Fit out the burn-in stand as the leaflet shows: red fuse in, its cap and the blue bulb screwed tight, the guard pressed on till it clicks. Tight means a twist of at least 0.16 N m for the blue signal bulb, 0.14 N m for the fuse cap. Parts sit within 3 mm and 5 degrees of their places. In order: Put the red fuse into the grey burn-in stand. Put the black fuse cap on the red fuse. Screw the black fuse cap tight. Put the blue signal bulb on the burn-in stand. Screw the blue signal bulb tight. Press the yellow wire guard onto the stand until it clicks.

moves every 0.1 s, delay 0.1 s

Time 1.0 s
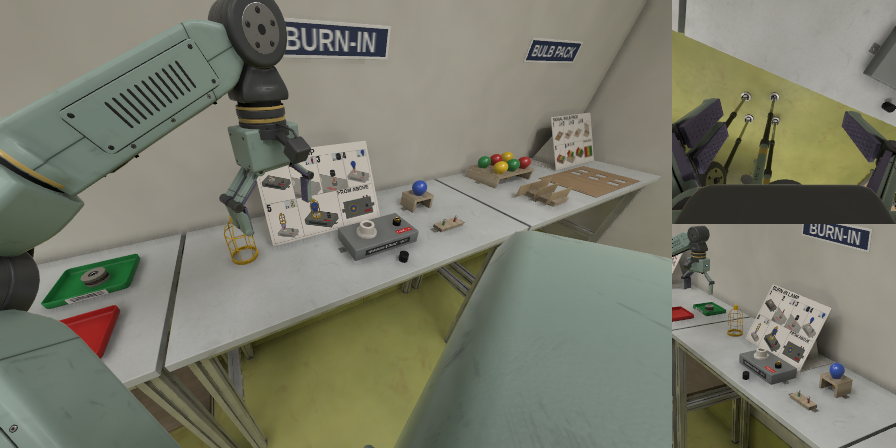C534 R477553335500600500568500573120e422535277

hold
B500498498
B501493492
B502486484
B503479476
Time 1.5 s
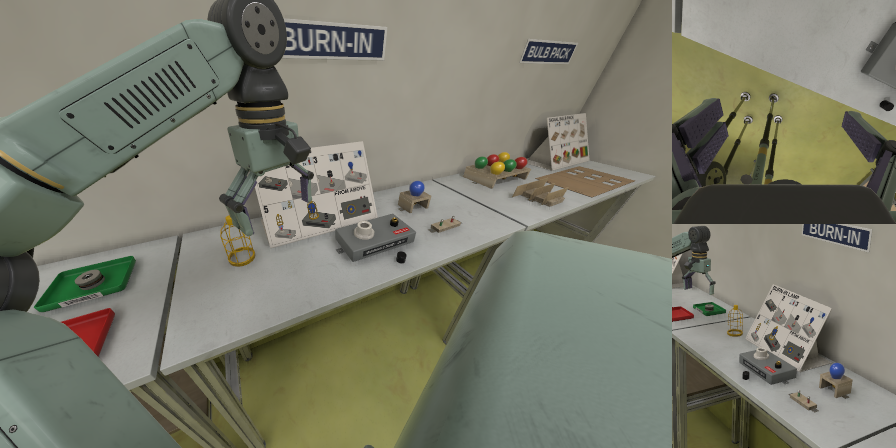C534 R477553335500600500568500573120e421535276

B504473469
B504468464
B504463459
B504459455
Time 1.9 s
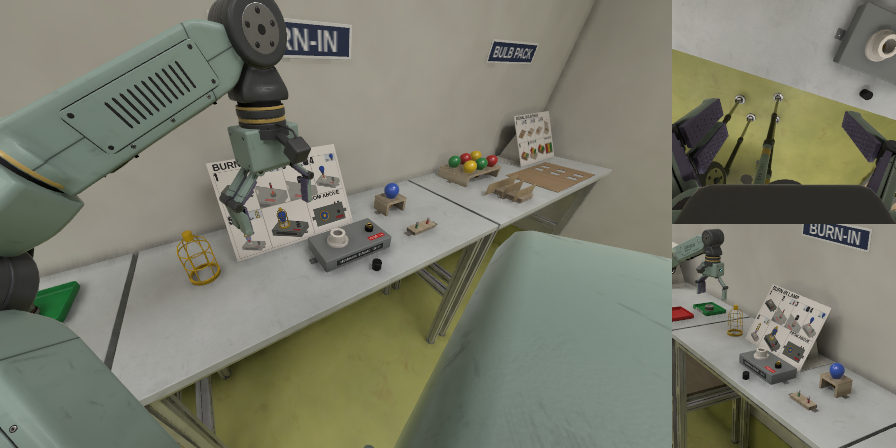C534 R477553335500600500568500573120e422535277

B505458453
B505458452
B504459454
B504460455
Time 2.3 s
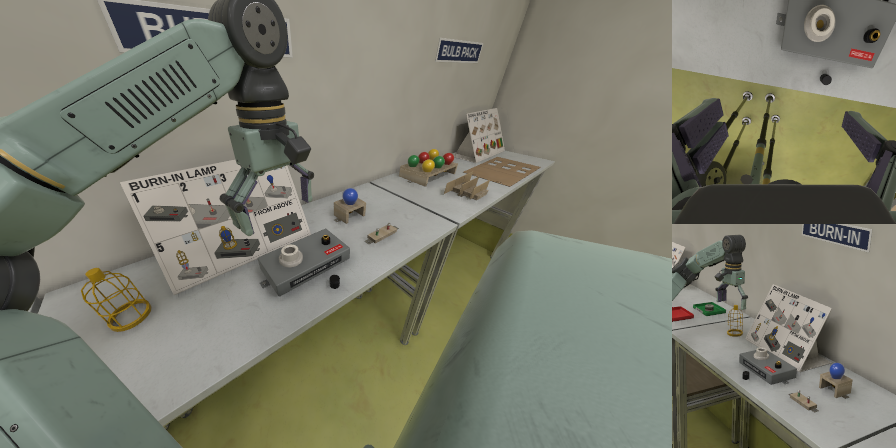C534 R477553335500600500568500573120e422535277

B504464459
B504468463
B503474470
B503480477
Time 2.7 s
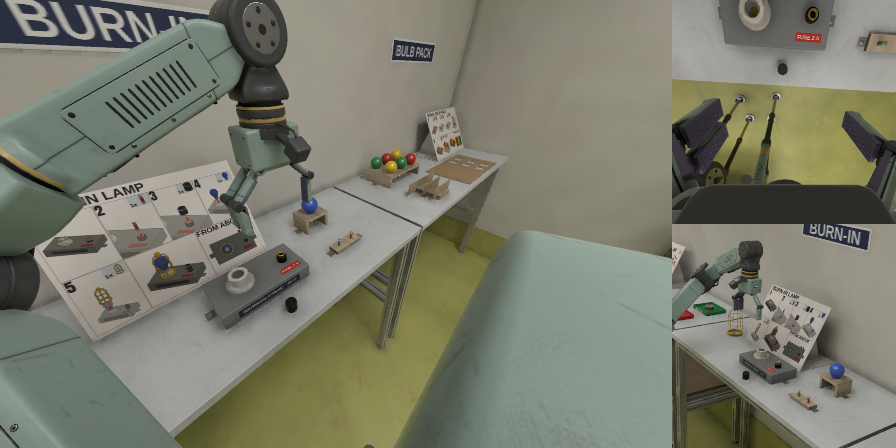C534 R476553335500600500568500573120e422535277

B502487485
B501494493
hold
hold
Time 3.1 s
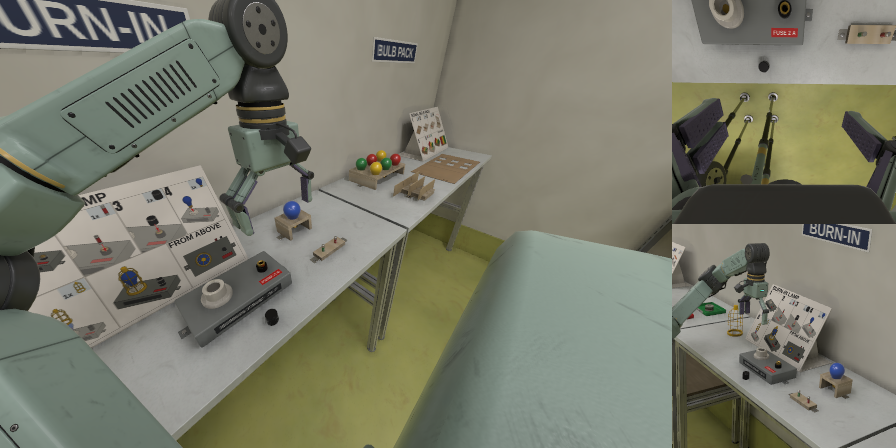C534 R476553335500600500568500573120e422535277

hold
hold
hold
hold
R504506509500500500460
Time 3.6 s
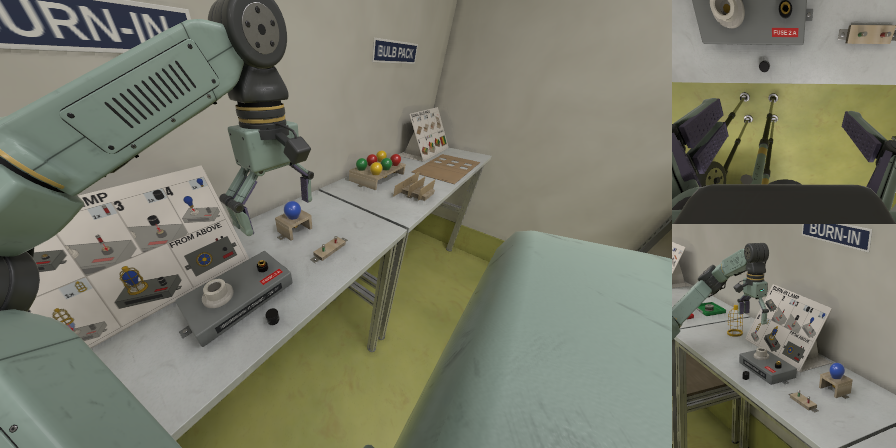C534 R477553335500600500568500573120e422535277

R508513519500500500460
R513521530500500500460
R516526537500500500460
R518530542500500500460
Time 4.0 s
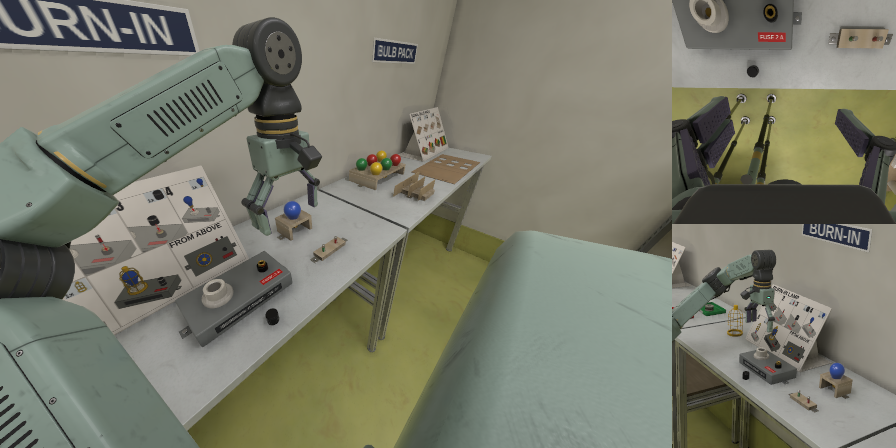C534 R481561346500600499568501573100e426537286

R519533546501500500460
R519534546501500500460
R520534546501500500460
R520534546501500500460
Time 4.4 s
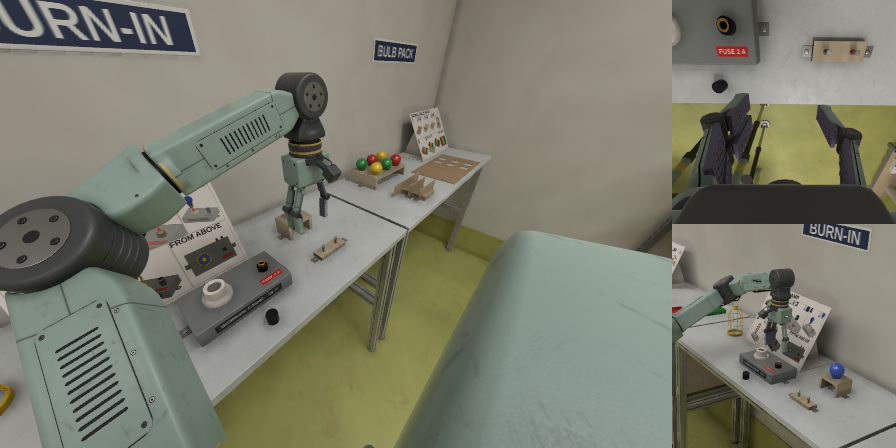C534 R489574364500600499568501573064e434543300

R519534545501500500468
R519535544
R519537544
R517536541
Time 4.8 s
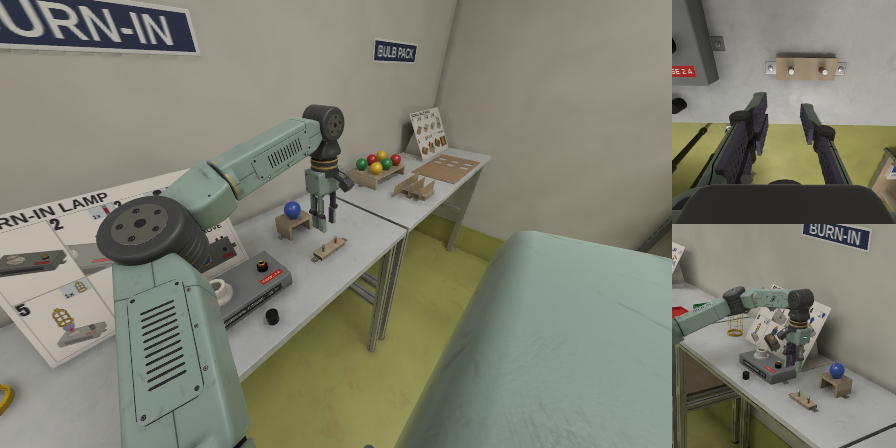C534 R496587381500600498568501573032e443548310

R515534535
R511530525
R507523516
R502513508
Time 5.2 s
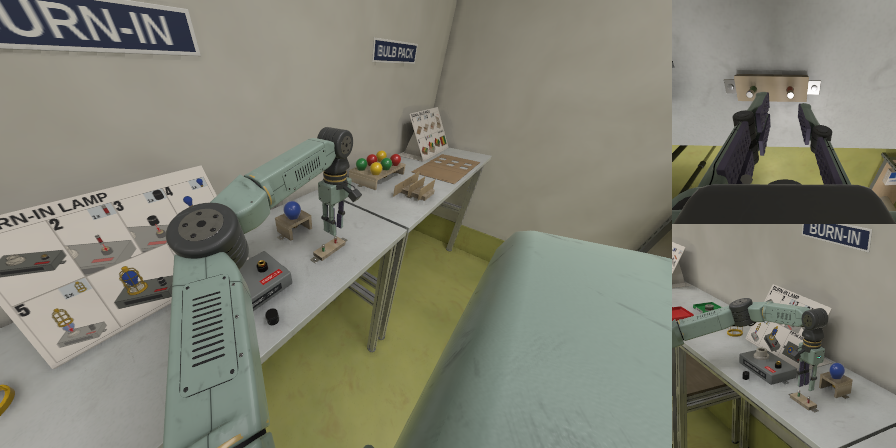C534 R501600393500600499568501573032e453556319

hold
hold
hold
R500507501
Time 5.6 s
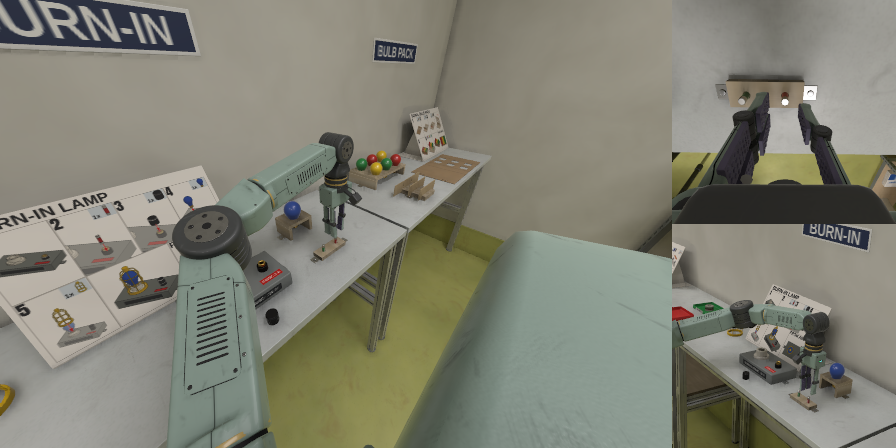C534 R502602394500600499568501573032e454558320

R501514501
R500518501
R500516500
R500513500
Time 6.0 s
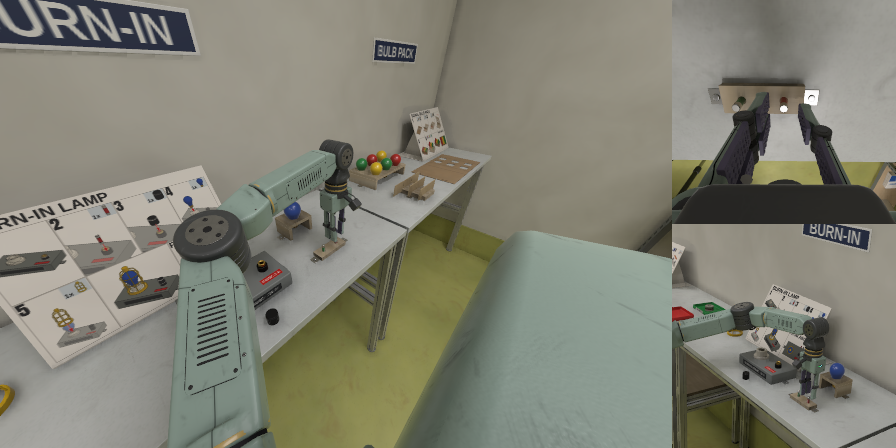C534 R502608395500600499568501573032e453560320

R500509500
R500505500
hold
hold
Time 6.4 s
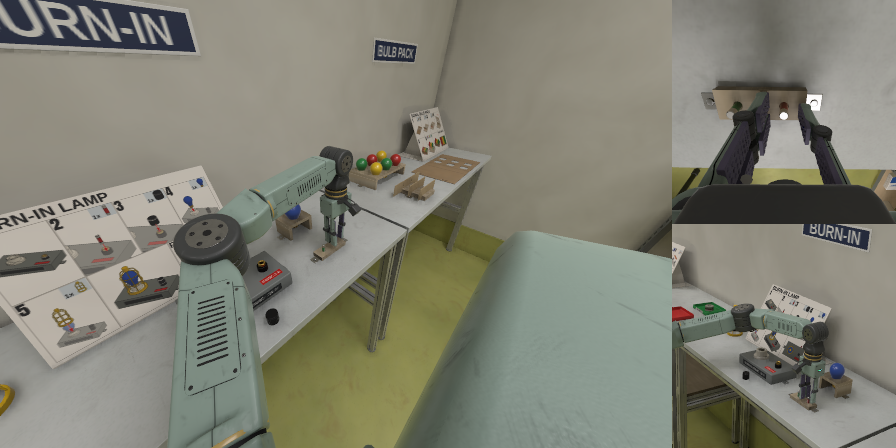C534 R502611395500600500568500573032e453562320

hold
R500499500500500500475
hold
R500500500
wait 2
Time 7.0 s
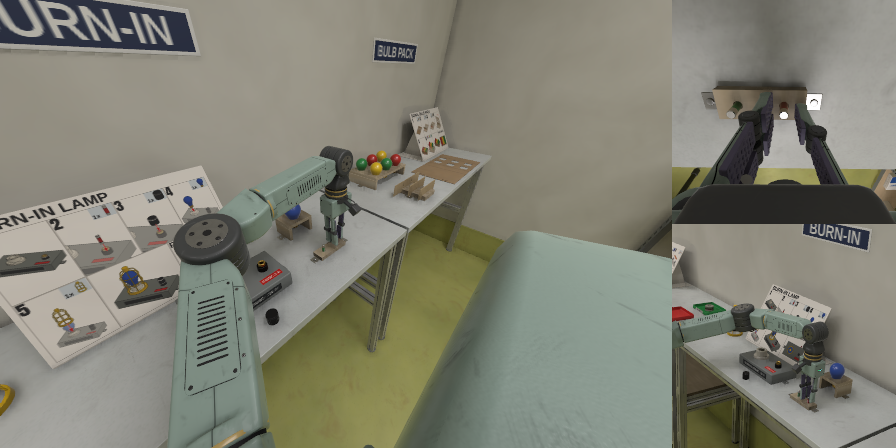C534 R502611395500600500568500573020e453562320

hold
hold
hold
R500494500500500500497
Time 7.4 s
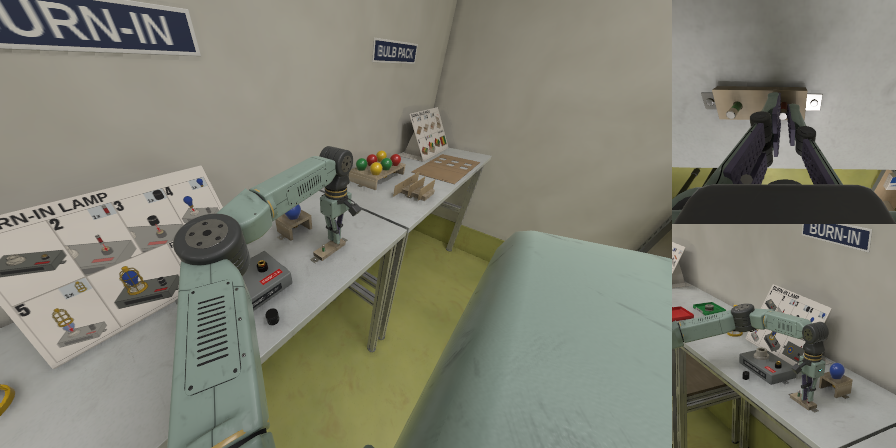C534 R502611395500600500568500573007e453562320

R500483500
R496471497
R489463492
R476465482
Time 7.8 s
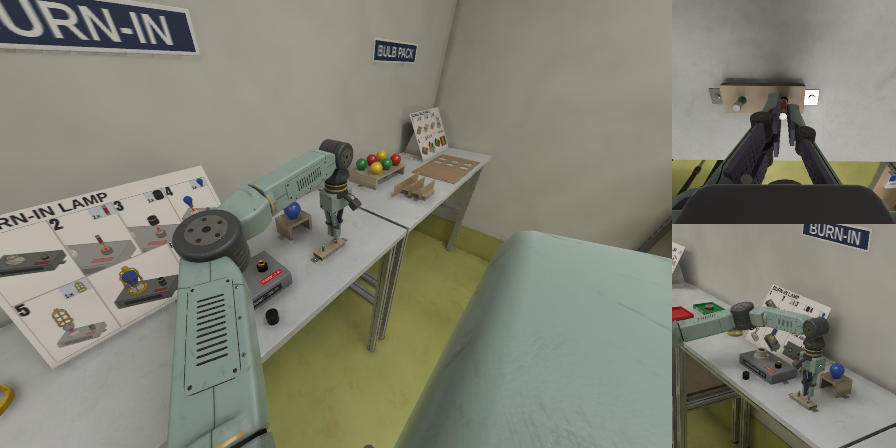C534 R502605394500600500568500573006e453559319

R462472471
R451480464
R448484461
R448486460
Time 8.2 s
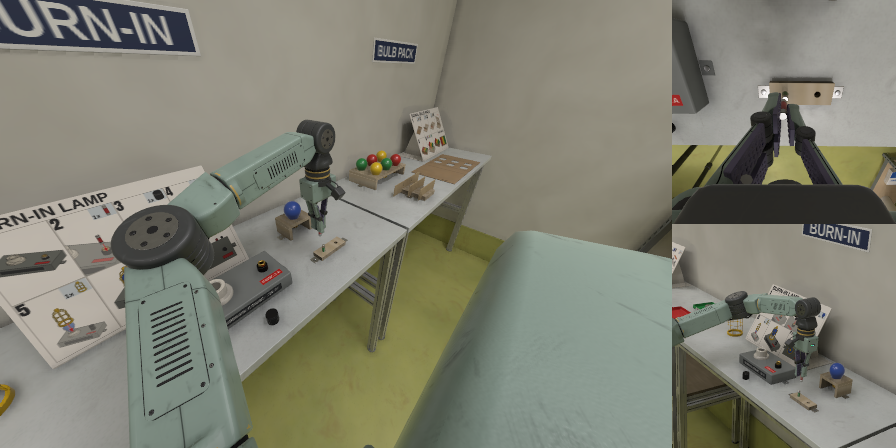C534 R487593384500600500568500573006e440552310

R447488459
R447492460
R448497461
R458504469
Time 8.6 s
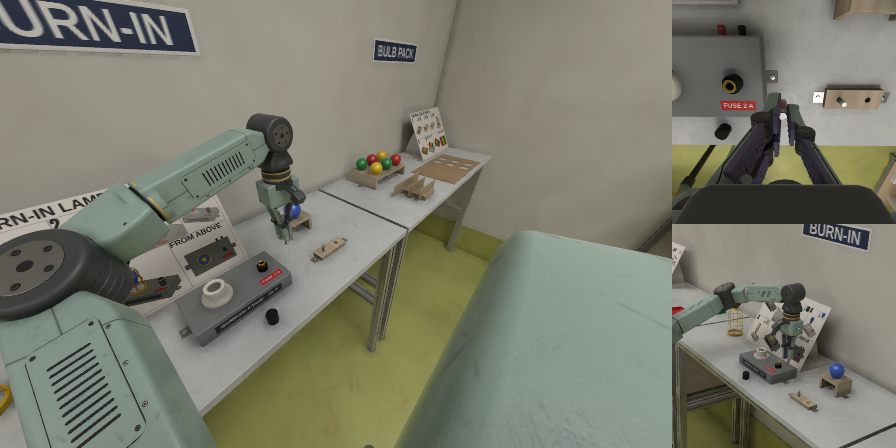C534 R466588367500600501568500573006e422550292

R472512479
R485514489
hold
hold
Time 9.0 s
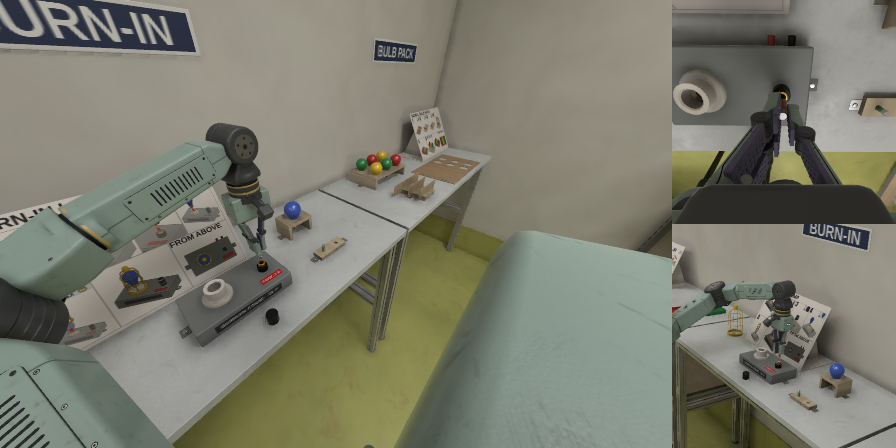C534 R453591358500600500568500573006e413553280

hold
hold
R501508499
R501514499
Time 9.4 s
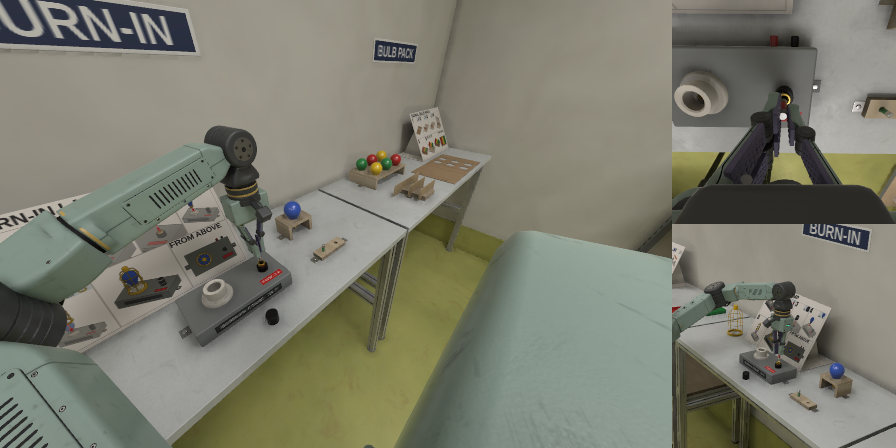C534 R453591358500600500568500573006e413554280

R501518500
R500515500
R500512500
R500509500
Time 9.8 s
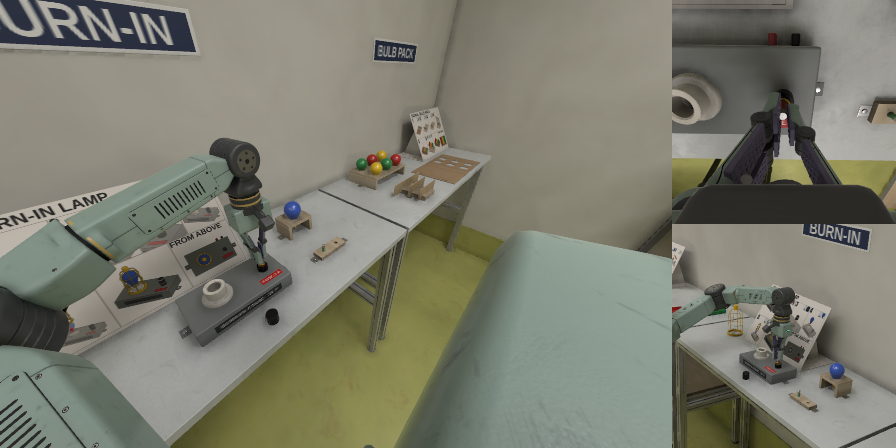C534 R453598357500600499568501573006e412556280

R500506500
hold
hold
R500501500500500500520
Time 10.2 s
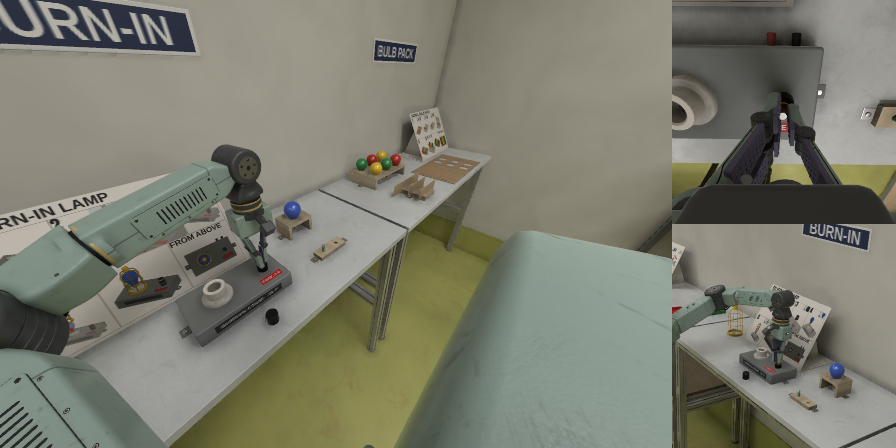C534 R453600357500600500568500573006e412558280

hold
hold
hold
hold
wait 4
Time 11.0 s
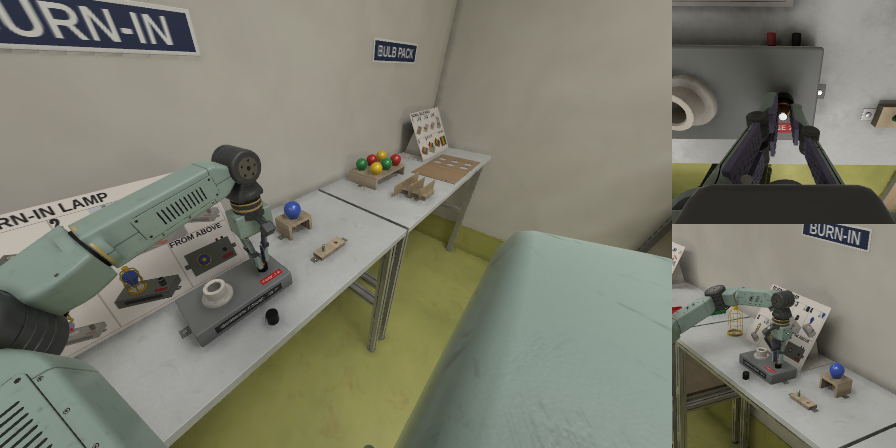C534 R453600357500600500568500573020e412558279

hold
R500497500
R500492500
R500486500500499500500
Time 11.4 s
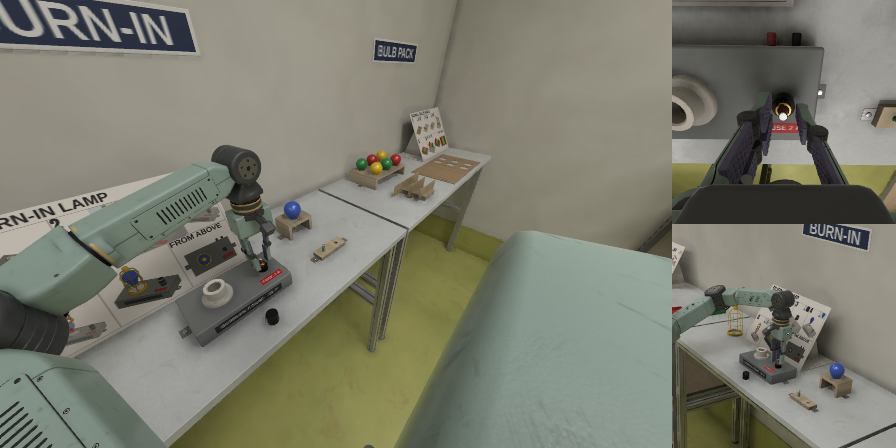C534 R453599357500600500568500573026e412557279

R500481500500498500500
R502480496500486500524
R505482488500467500500
R508488480500452500500e501476481
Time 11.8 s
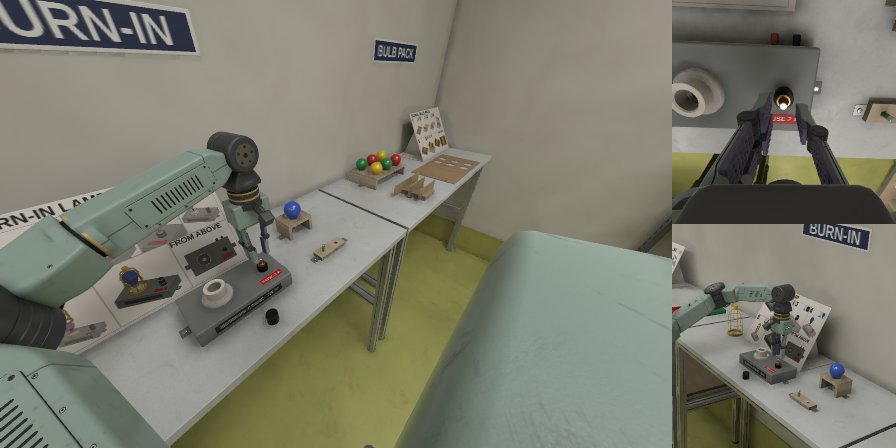C534 R454592356500600500557500582029e413552278

R510497473500447500500e499476474
R511505470500446500500e494490475
R512508469500446499500e493496477
R513510468500444499500e492502480
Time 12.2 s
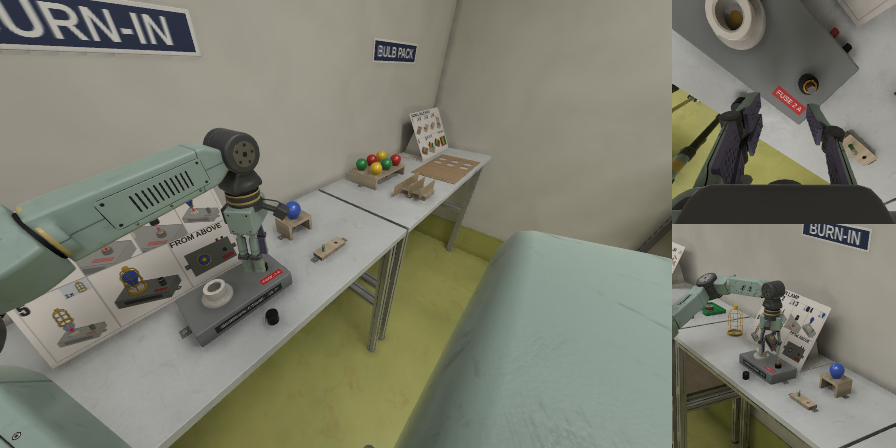C534 R457591347499600500495500600050e412546270

R512511468500444500500e493501480
R511513471500445499500e493507484
R510515475499445499500e493507486
R508517480499444499500e495507490
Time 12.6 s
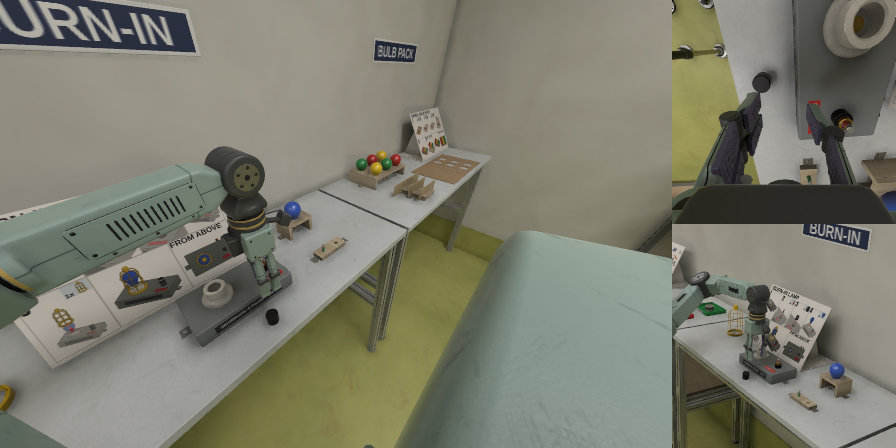C534 R463596333500600501419499559050e408547260

R506517485499445500500e495509495
R504516491500449500500e496506496
R502513495500455500500e496507498
R500508498500467500500e496510501
